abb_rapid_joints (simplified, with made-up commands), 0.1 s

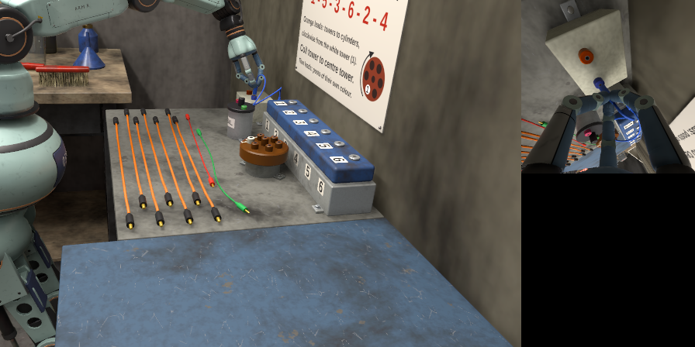R joints -34 69 33 -32 72 92, 670 304 122, 33 -35 -87, 57 -66 49, 2, tips 0 -6 145, 8 6 146, -9 6 146. Torso joints 322. Base. Camera 192 -1217 552, 30 86 -42, 95 -29 8
MoveAbsJ [-33.7,69.4,33.1,-32.4,72.1,92.0], v10, fine, tool0;
g_MoveTo 2.0;
Set_thumb [0.0,-5.8,144.5];
Set_index [8.2,5.8,146.1];
Set_middle [-9.3,6.2,146.3];
Set_torso [322.4];
Set_base [0.0,0.0,0.0];

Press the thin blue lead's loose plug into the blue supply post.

MoveAbsJ [-33.5,71.6,30.7,-32.1,72.4,91.5], v100, fine, tool0;
g_MoveTo 0.0;
Set_thumb [0.0,1.0,140.9];
Set_index [-5.2,-2.6,137.9];
Set_middle [4.6,-2.9,138.2];
Set_base [-0.1,0.0,0.0];
